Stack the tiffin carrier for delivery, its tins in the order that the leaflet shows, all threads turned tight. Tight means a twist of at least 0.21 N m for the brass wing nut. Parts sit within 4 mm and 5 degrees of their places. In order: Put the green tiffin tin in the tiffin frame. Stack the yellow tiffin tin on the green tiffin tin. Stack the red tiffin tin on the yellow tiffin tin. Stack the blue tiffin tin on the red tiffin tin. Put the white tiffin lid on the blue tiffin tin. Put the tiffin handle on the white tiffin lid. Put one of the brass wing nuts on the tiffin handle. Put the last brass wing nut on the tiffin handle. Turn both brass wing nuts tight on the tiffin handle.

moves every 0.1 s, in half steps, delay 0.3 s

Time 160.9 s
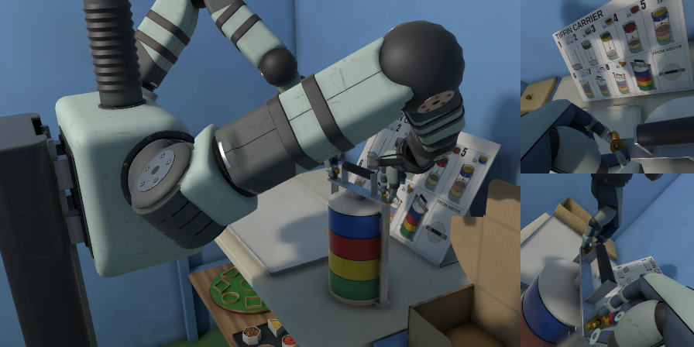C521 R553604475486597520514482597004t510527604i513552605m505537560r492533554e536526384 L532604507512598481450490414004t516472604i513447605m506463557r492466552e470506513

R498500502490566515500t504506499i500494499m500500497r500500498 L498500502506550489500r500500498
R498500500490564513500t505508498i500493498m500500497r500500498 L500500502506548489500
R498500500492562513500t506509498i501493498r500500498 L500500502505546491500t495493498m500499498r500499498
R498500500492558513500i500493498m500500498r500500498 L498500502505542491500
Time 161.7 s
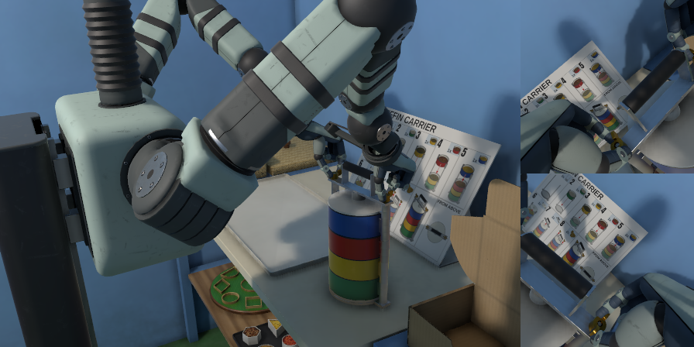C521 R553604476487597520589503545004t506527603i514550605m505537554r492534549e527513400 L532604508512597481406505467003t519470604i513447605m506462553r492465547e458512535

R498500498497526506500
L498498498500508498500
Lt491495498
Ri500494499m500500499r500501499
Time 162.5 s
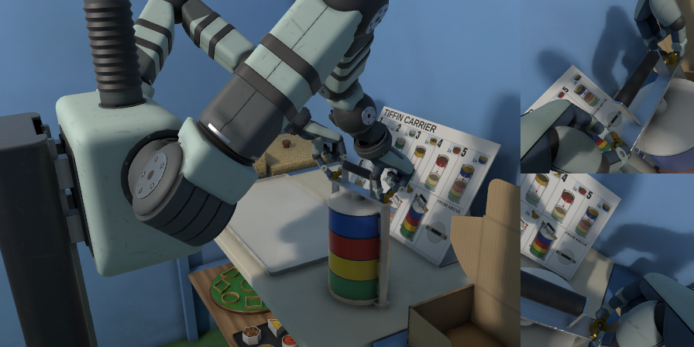C521 R553604476487597520598510517003t504527603i514549605m505538553r492536547e524511409 L532604508512598481401510489003t519470603i513447605m506462552r492464547e454516542

R498500500497530506500i500495498 L502500502503544490500
R500500498499524506500t511509499i500497499m500500501 L500498498505536493500
R500500498499518506500t512507500i499498500m500500502r500500501 L500498498503528494500
R500498498499512504500i499499500r500499502 L500498498501516496500
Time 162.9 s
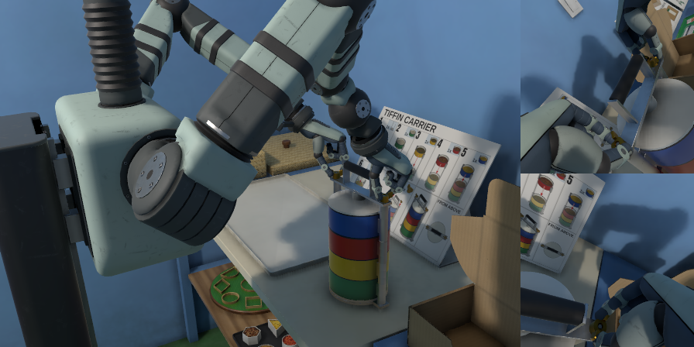C521 R553604476488597520599513495003t502527603i515548605m505538552r492536547e521511415 L534604509511597480404516521002t523469603i513447605m506462552r492464547e451522548

Rm500500502
R498500498500502500500t513508500i499500500m500499502r500499502 L499498496500502498500
Rt513507500m500499503r500500502
Rt512506500i499501500m500499503r500500503
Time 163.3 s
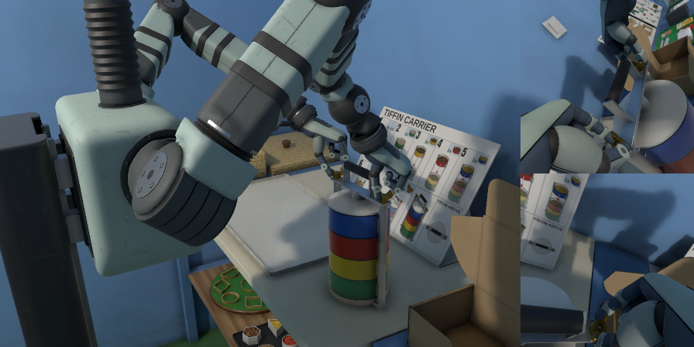C521 R553604476487597520598516487004t502526604i514547605m505538554r492535548e521511417 L534604509511597480407517533002t523469603i513447605m506462552r492464547e451523549

R500500498500506500500m500500503 L500500498500508498500
R498500498499522504500t511505500r500499502 L506498499503534494500
R497502495497536506500m500500502r500499502 L512498500503558490500
R498502498497534506500m500500502 L510498499504556488500
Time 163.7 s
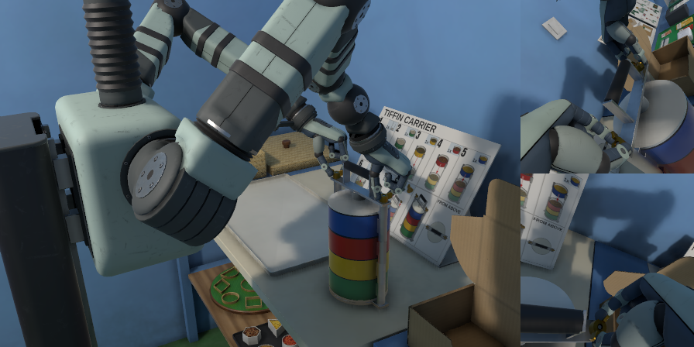C521 R553604476488597520598515486003t502526604i514548605m505536558r492535551e520511418 L534604509511597480408518535002t522469603i513447605m506462552r492464547e451523549

R498500498497524506500t511504500 L505498497503540490500
R498500498499514504500r500500501 L501498494503522494500
Rm500500501
hold
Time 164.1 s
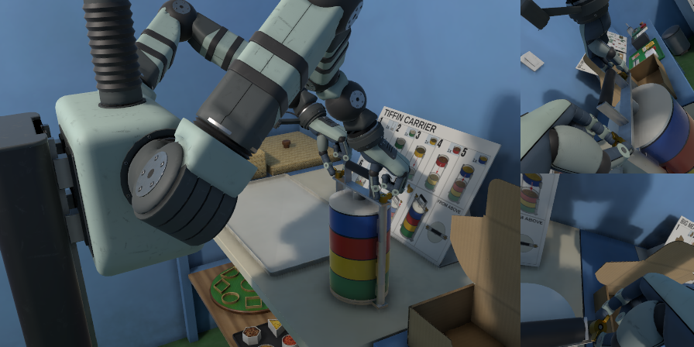C521 R553604475489597521592518465003t501526604i514548605m505537560r492534553e519512422 L536604510510597479427522565002t523469603i513447605m506462552r492464547e455526550

hold
hold
R497500495499516504500 L505498497501528494500
R495500495499532506500 L510498498503552490500
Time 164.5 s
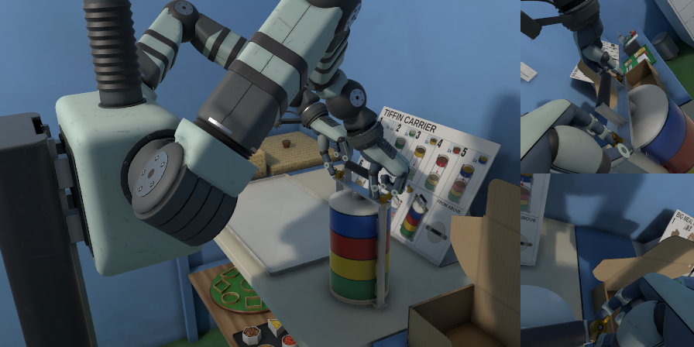C521 R553604475489597521591518463003t501526603i514548605m505537561r492534554e519513423 L536604510510597479430522568002t523469603i513448605m506462552r492464547e455526549

R497500495497532508500 L509498495503550490500
R498500498497522506500 L503498494503536492500
R498500498499512504500 L501498494501520494500
R498498498502506502500 L499498494
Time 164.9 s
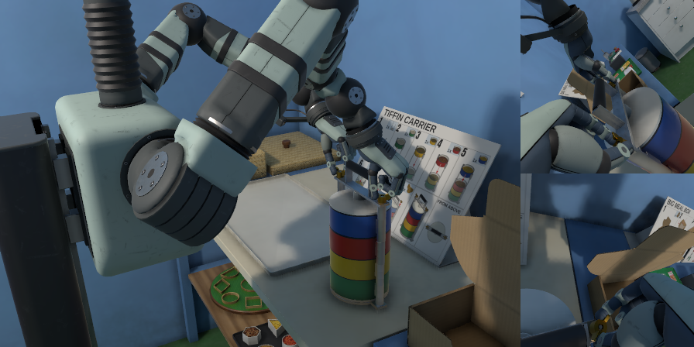C521 R552604475490597521583520449003t501526603i514548605m505537561r492534554e518514426 L538604510509597479450523584002t524469603i513448605m506462552r492464547e461529548

hold
Lt488495499
hold
R498500498500510502500 L499498494500498502500
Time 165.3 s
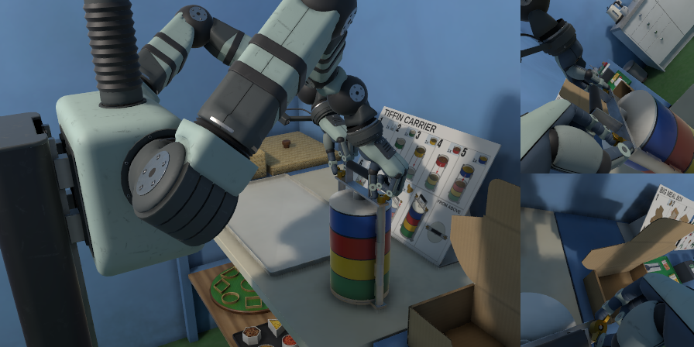C521 R552604475490597522580521444003t500527603i514548605m505537561r492534554e518514427 L538604510510597478458524588002t525469603i513448605m506462552r492464547e462529547

R497498495499528504500 L503498494497490506500
R495498495499532506500 L503498496497486506500
R496500497499520504500
Lt492493498
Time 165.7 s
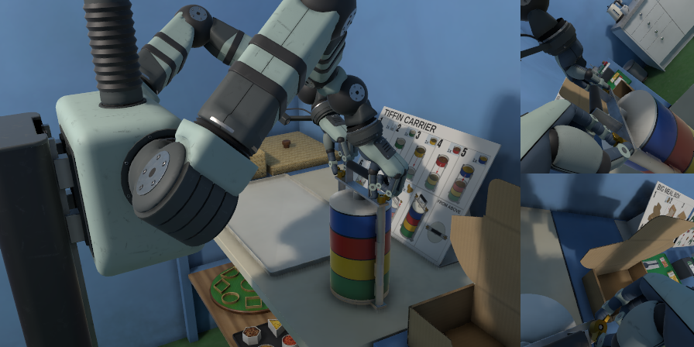C521 R552604475491597522575521437003t500527603i514548605m505537561r492534554e518515428 L538604510509597478455523586002t523470603i513448605m506462552r492464547e462529547

hold
hold
R499500496499520506500 L503498496498502500500
R499498496497534508500
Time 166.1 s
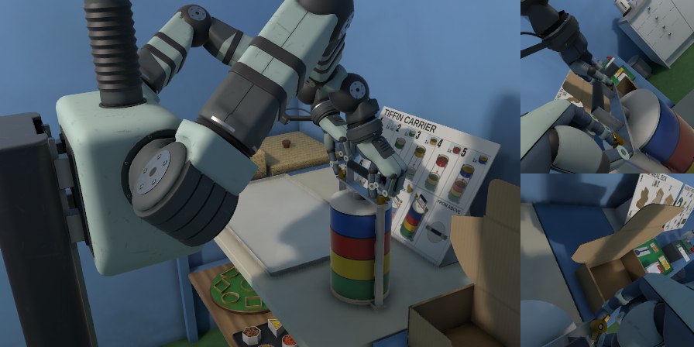C521 R552604475492597522569522431002t500527603i514548605m505537561r492534554e518516430 L538604510508597478451523584002t522470604i513449605m506462552r492464547e462529548

R500498498497526506500 Lt493493498i501507498
hold
L499496494
L499496494500502500500
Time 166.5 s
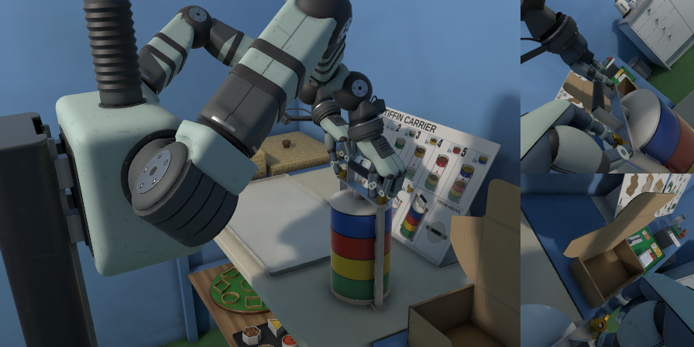C521 R552604474491597522557523421002t501528603i514549605m505537561r492534554e517518433 L539604510508597477452524584002t521470604i513448605m506462552r492464547e462530548

R500498498 Lt494493498
hold
hold
R499498496499518504500e494506515 L501498494
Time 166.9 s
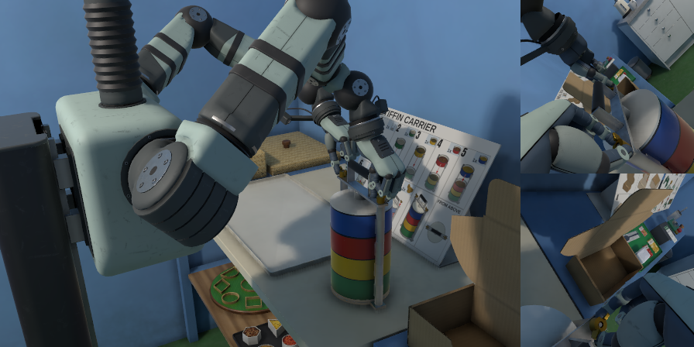C521 R552604474491597522557523421001t502529603i514549605m505537561r492534554e517518433 L539604510508597477452524585003t521471604i513448605m506462552r492464547e462530548

R497498493499532506500e486508524 L503498496500502500500t495492498
R497498495499524504500 L503498496
R497498495500510502500
hold
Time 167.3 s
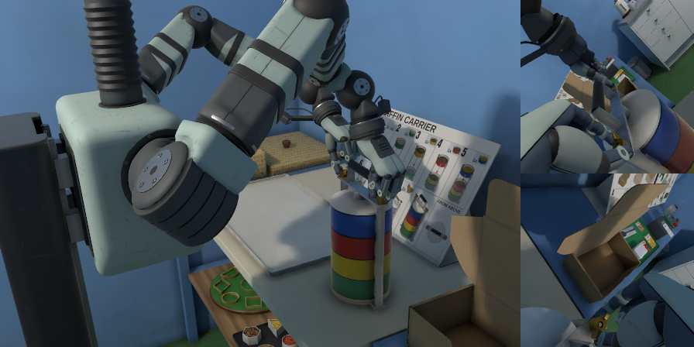C521 R551604474492597522547523415001t501529603i514549605m505537561r492534554e516519435 L539604510507597477453523585003t521471604i513448605m506462552r492464547e463530547

hold
Lt496492497
hold
R501498496500510502500 L501498494500502500500
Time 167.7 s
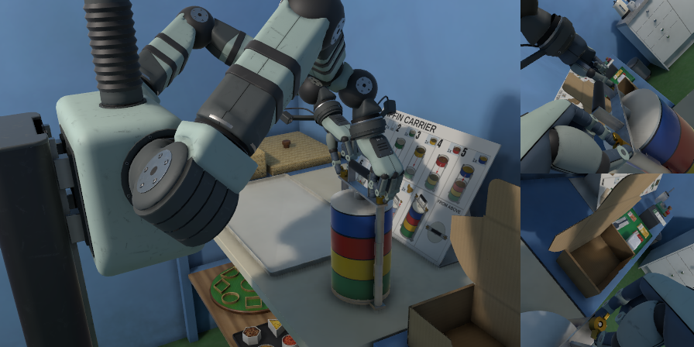C521 R551604474492597522544523413001t502529603i514549605m505537561r492534554e516519436 L539604510507597477453523585003t521471604i513448605m506462552r492464547e463530547

R501498496499528504500
R501498496499530506500e493514521 L503498494500502502500
R499498496499516504500 Lt497492498i501506499
hold
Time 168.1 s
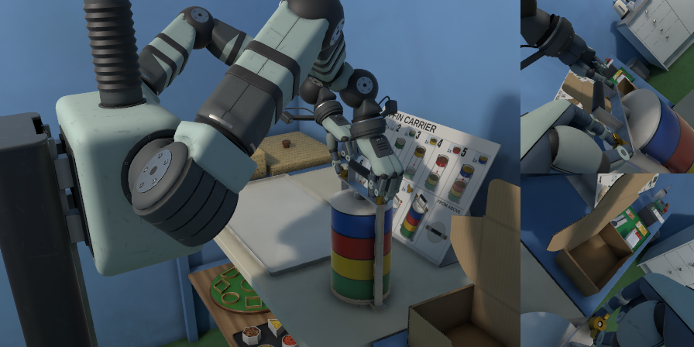C521 R551604474493597522536523410001t501529603i514549605m505537561r492534554e516520437 L539604510507597477453523585003t521471603i513449605m506462552r492464547e463530547

hold
hold
R495498495503474494500 L499498494497484504500
R493498495504446486500 L499498494497468508500e480500511
R493498493507434483500 L497498493497460508500
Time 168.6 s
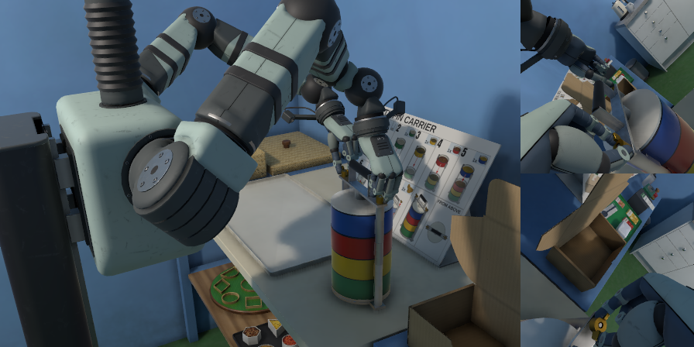C521 R551604474493597522530523408001t500529602i514549605m505537561r492534554e515520438 L540604510506597477454523586003t521471604i513449605m506462552r492464547e464530547

R495498493507432483500 L497498493499460510500
R495498493504430484500t506502500i499500500r500500501 L497500493499458510500
R495500493504434484500 L497500493497460510500
R497500493503458490500 L499500496497474506500
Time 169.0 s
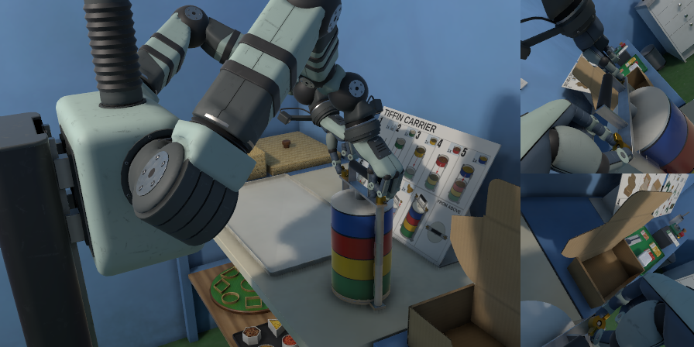C521 R551604474494597523570521432003t508528604i514550605m505537561r492534554e514513430 L539604510506597477432521571004t518472604i513449605m506462552r492464547e459529549

Rt501503500 Lt500489497i501507498
Ri500497499
Rr500500499 Lt500490497
Lt500493498i501505499
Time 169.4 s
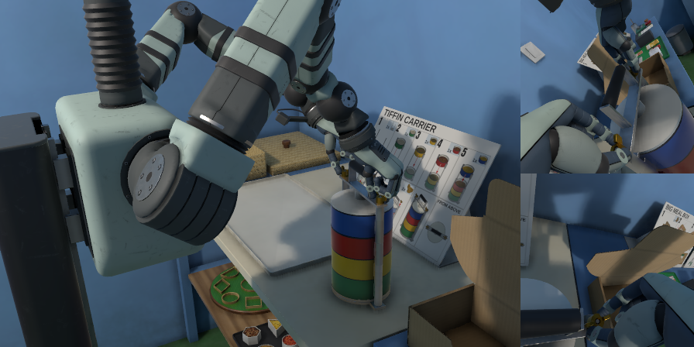C521 R550604473493597523589516458004t512527605i513552606m505537561r492534555e514509424 L539604510506597477420518557003t518472604i513449605m506462552r492464547e457527549

Rt500501500i500499500r500500499 L501498496t500498499i500502499
Rt500499500i500500501r500500501 Lt500501500i500499500
Ri500501500r500500501
R499498496t500499500 Lt500500499i500499500
Rt500499499i500501499 L498498498t500500499i500499500
Rt500497500i499504500 Lt500502500i499497500
